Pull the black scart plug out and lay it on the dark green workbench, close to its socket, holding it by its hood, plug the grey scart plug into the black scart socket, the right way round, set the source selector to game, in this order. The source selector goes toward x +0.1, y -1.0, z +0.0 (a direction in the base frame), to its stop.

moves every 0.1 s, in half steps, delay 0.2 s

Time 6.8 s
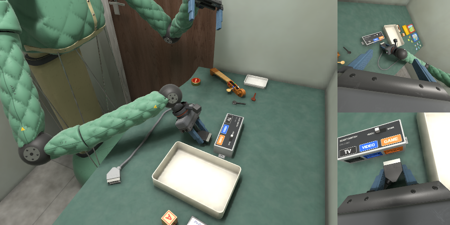C543 R520678400556579473457500410046e370653376 L525588456492563422414456474110e490645575

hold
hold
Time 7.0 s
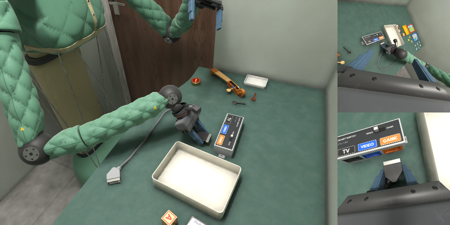C543 R520679399556579473457500410046e370653376 L525588456492563422414456474110e490645574

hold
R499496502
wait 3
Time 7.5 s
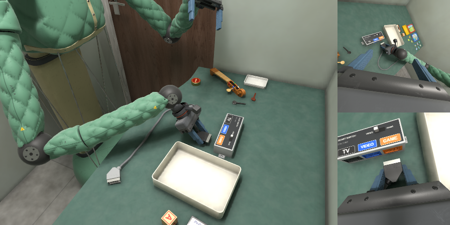C543 R520679400556579473457500410046e370653376 L525588456492563422414456474110e490645574

R497502501501500503500
R495506503501500503520
hold
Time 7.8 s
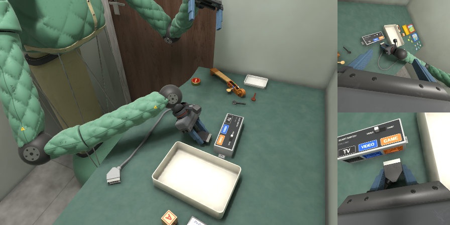C543 R520678400556579473457500410046e370653376 L525588456492563422414456474110e490645574

R497500501
hold
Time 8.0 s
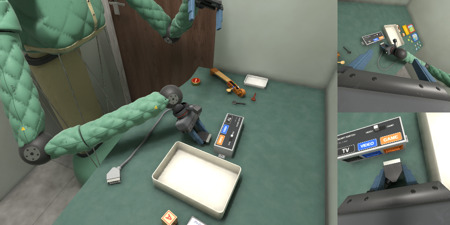C543 R520679400555579473457500410046e371653377 L525588456492563422414456474110e490645574

R496494499
R489478501
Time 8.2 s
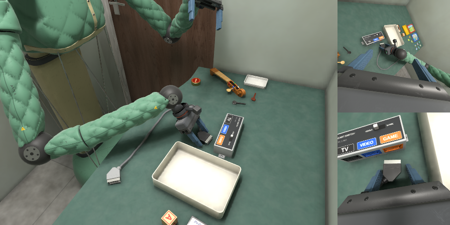C543 R520680400555579473457500410066e370653377 L525588456492563422414456474110e490645574

R479456501
R464430501e492492485
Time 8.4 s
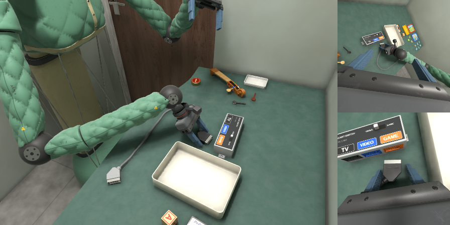C543 R520679400555579473457500410066e370653377 L525588456492563422414456474110e490645574

R447418495500502500503e481490481
R426436482499516502500e464496488
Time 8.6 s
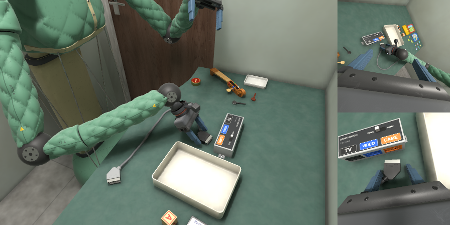C543 R518676400555579474457500410066e370653375 L525588456492563422414456474110e490645574

R407464470501530503504e448504500
R395486462502536501500e430510507
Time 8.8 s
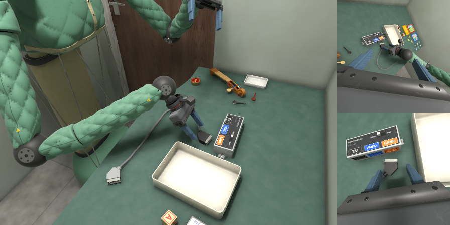C543 R513667400555579473456500410066e367652373 L525588456492562422414456474110e490645574

R388496456500538500500e422508508
R388500456500538500500
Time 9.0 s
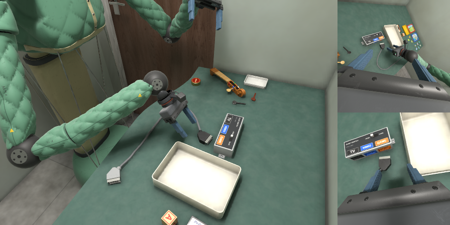C543 R504663397551580468448500415070e361652373 L525588456492562422414456474110e490645575

R388500456499540502500
R386500457499540502500
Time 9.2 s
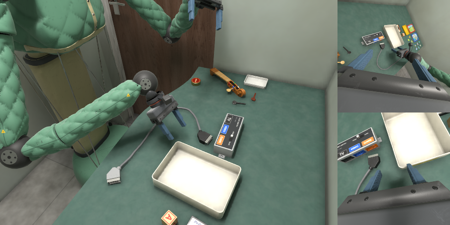C543 R492662393547580462437500423070e352653374 L525588456492562422414456474110e490645574

R386500455499540502503e422498515
R384502456499540502500e419498518
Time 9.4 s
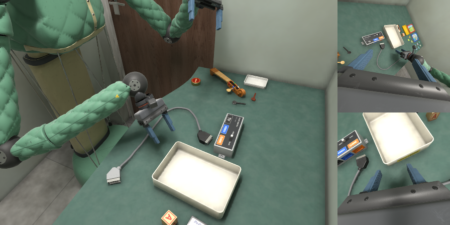C543 R481662389541580456427501432070e343653374 L525588456492563422414456474110e490645574

R387500459499540502500e423494517
R385500459499540502500e422490515
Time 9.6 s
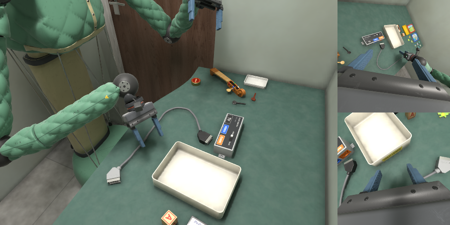C543 R469662384534580451418500443070e334652376 L525588456492563422414456474110e490645574

R390502458500538500500e423486517
R398510459497536501500e427486517
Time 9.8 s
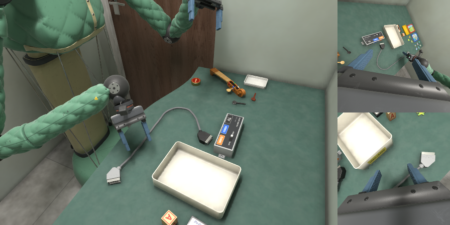C543 R457662380527580447411500455073e325651377 L524588456492563422414456474110e490645574

R415518462497530501500e441486515
R451528470499518502500e463492509
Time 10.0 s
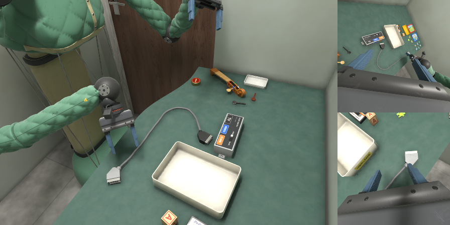C543 R445663376519581444405501468073e315649379 L524588456492563422414456474110e490645574

R483532480
R499522489 L499498502
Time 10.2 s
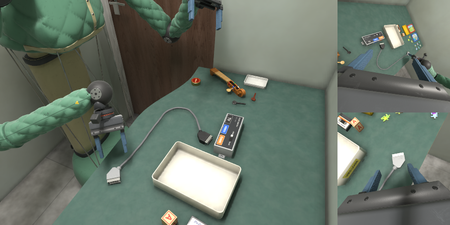C543 R436664372513580442402500479073e308648381 L524588456492563422414456474110e490645574

hold
R497498501
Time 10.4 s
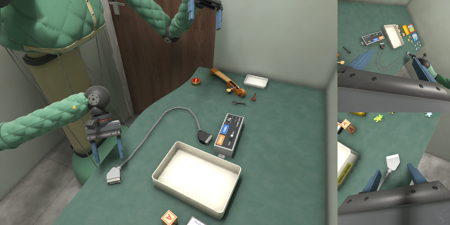C543 R434668369511580442402500481073e306647381 L524588456492563422414456474110e490645574

hold
R497498501
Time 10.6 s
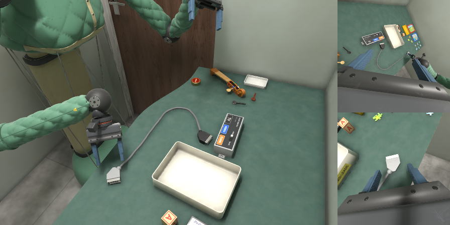C543 R434669369511580441402500481073e306647381 L525588455492563422414456474110e490645574

hold
hold
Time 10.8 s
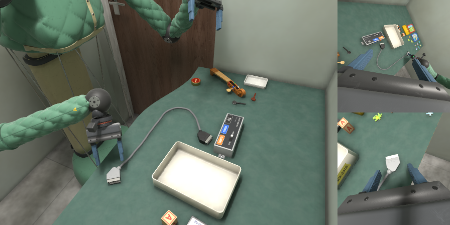C543 R434669369511580441402499481073e306647381 L524588456492563422414456474110e490645574

R499498502
hold
R499498502
hold
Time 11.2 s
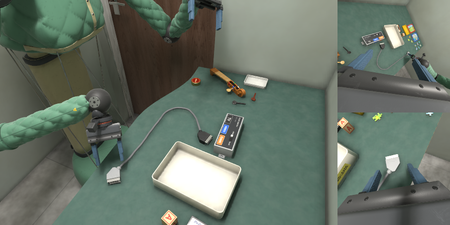C543 R434669369511580441402499481073e306647381 L525588456492563422414456474110e490645574

hold
R501514490500500500494
R505530478500500500489
R504534474
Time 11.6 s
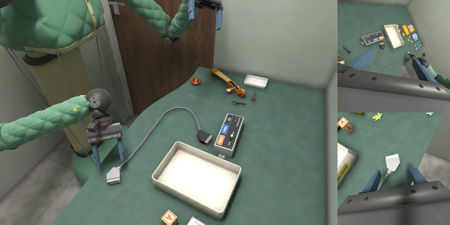C543 R434669369511580441402499481073e306647381 L524588456492563422414456474110e490645574

R503530478
R502526482
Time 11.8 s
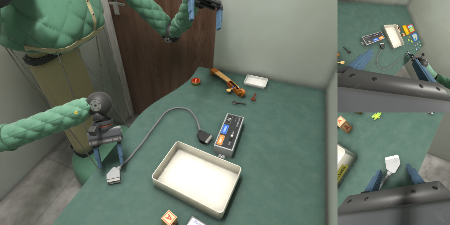C543 R435673366511580441402499481062e305647381 L524588456492563422414456474110e490645574

R503522484
R502512492
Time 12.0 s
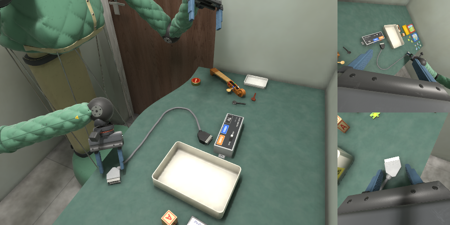C543 R435676364510580441402499481062e305646380 L525588456492563422414456474110e490645574

R501502498500500500497
R499498502500500500497
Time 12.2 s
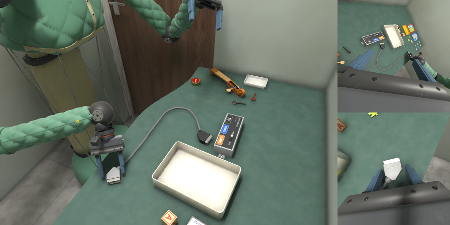C543 R435679362511580441402499481062e305646380 L524588456492563422414456474110e490645574

R499496502501500498460
R497496501501500498460
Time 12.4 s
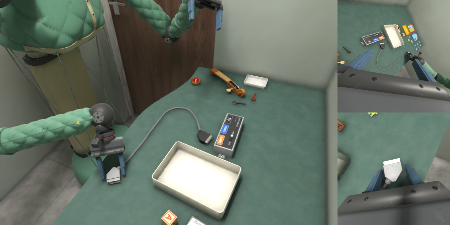C543 R436680361510580441402499481061e305646380 L524588456492563422414456474110e490645574

R497498501498500499490
R499498502498500499490
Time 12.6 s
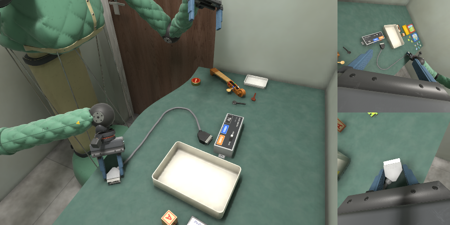C543 R436680361511580442402500482046e305646380 L524588456492563422414456474110e490645574

R499496502500500500490
hold
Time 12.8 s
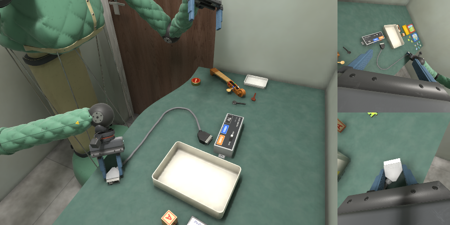C543 R435680361511580441402500481046e304646380 L524588456492563422414456474110e490645574

hold
R499498502
hold
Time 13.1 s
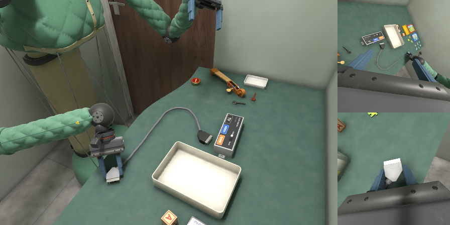C543 R435679361511580441402500481046e305646380 L524588456492563422414456474110e490645574

hold
R502476501502496501500e508500494
R503450499505490504500e509492478
R506422496509482505500e513480460
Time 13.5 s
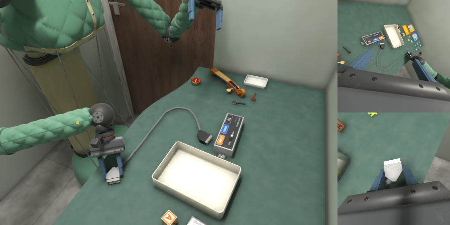C543 R435680361511580441402500481046e305646380 L524588456492563422414456474110e490645574

R506404494511478506500e517472447
R508392494513476506500e523470440
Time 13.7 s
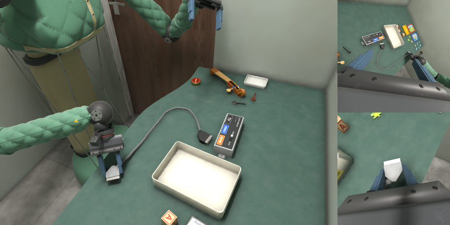C543 R436675361512581443402499478046e305645378 L524588456492563422414456474110e490645574

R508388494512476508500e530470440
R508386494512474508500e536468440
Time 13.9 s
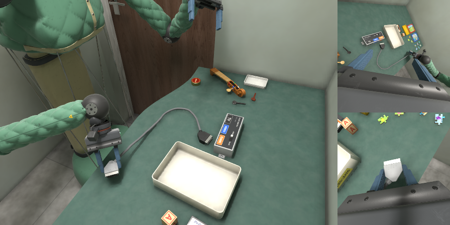C543 R437666360515584447405498470046e306642373 L524588456492563422414456474110e490645574

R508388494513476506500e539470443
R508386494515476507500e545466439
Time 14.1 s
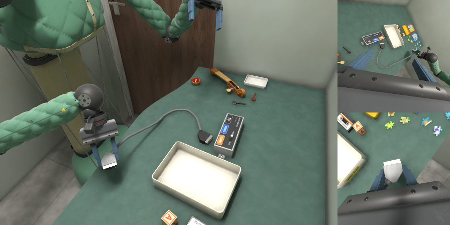C543 R438651359517587454409497460046e309636363 L524588455492563422414456474110e490645574

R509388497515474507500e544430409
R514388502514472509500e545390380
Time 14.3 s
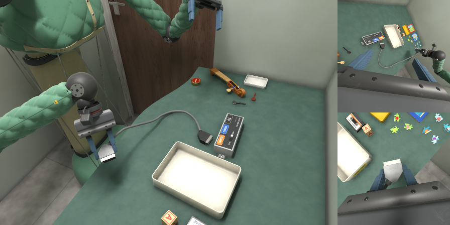C543 R439643359519589458412497453046e311634360 L524588455492563422414456474110e490645574

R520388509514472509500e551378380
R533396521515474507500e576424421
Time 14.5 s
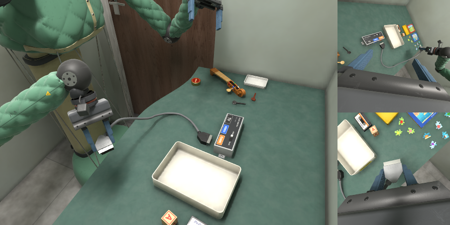C543 R440631358520591465416498445046e315628352 L524588455492563422414456474110e490645574

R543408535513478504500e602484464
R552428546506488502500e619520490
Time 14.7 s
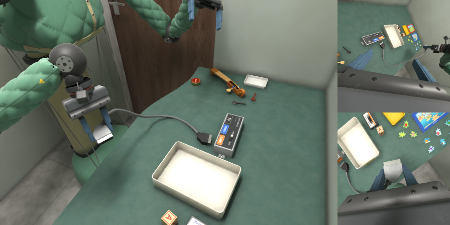C543 R442620359521593471423497437046e320615338 L524588455492563422414456474110e490645575

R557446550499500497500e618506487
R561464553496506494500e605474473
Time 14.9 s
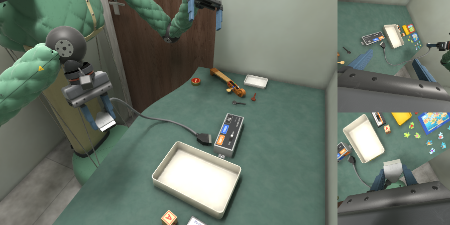C543 R448608363521595478429500429046e335613334 L524588455492563423414456474110e490645575

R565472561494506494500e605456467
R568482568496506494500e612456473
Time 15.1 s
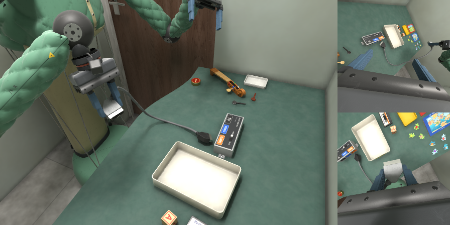C543 R452605367522595477429499430046e341613333 L525588455492563422414456474110e490645575

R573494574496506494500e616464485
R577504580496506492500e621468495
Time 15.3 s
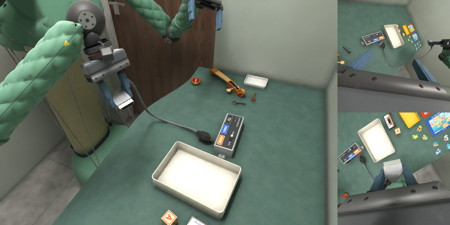C543 R461601374523594473427499432046e357606328 L525588455492563423414456474110e490645575

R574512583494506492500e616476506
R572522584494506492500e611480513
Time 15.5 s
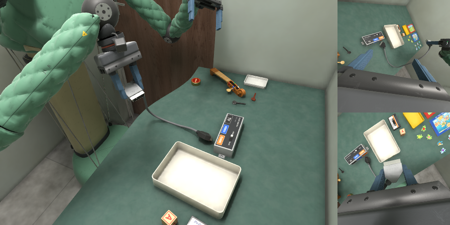C543 R467601380524593472426499433046e364604327 L524588455492563423414456474110e490645575

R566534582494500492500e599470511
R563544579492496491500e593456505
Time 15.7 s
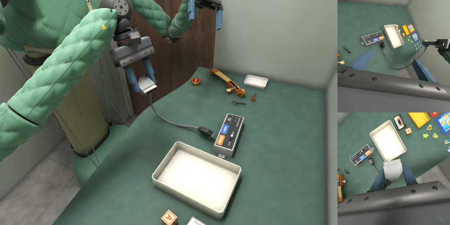C543 R475603388526592469424499435046e376601327 L525588455492563423414456474110e490645575

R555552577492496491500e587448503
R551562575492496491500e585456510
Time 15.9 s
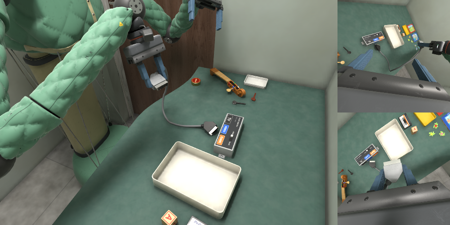C543 R483607396528590466423499436046e387598328 L525588456492563422414456474110e490645575

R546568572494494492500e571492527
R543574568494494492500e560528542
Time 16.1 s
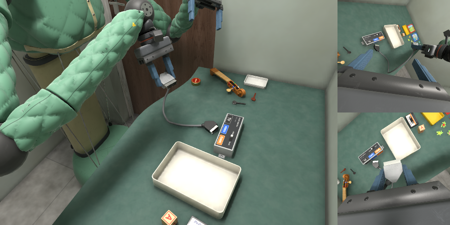C543 R489612404531588463424499435046e397593328 L525588456492563422414456474110e490645575

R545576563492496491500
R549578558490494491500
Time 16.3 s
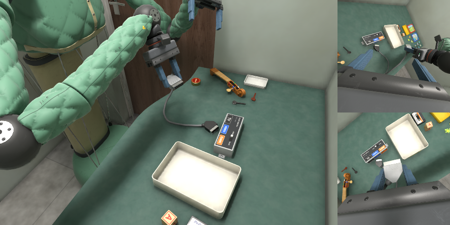C543 R495620412534586461425499433046e405591331 L525588456492563422414456474110e490645575

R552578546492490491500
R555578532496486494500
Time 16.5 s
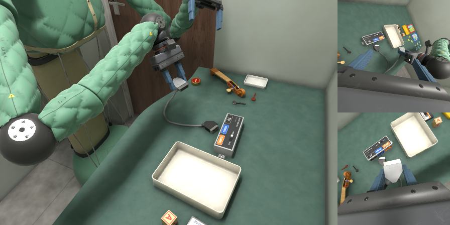C543 R500628418537584459426499432046e411595336 L525588456492563422414456474110e490645575

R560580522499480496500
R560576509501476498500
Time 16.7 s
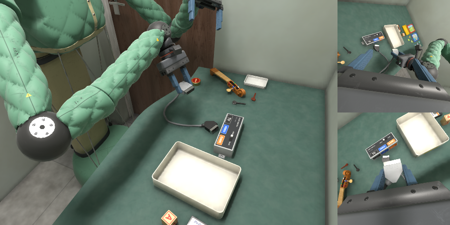C543 R505636423540581458428499430046e416599341 L525588456492563422414456474110e490645575

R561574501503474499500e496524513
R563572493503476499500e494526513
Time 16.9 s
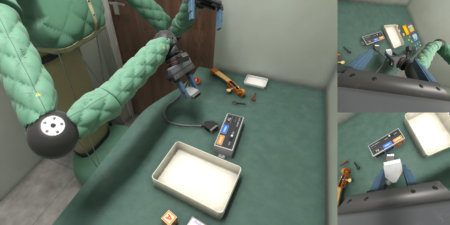C543 R512645426544580459433499426046e418601344 L525588456492563422414456474110e490645575

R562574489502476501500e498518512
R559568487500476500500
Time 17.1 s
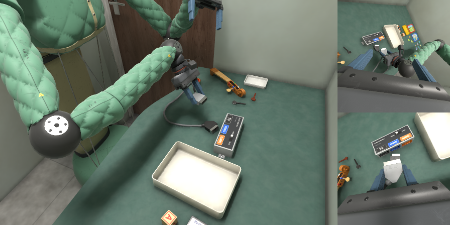C543 R519653426547580464440499420046e418603345 L525588456492563422414456474110e490645575

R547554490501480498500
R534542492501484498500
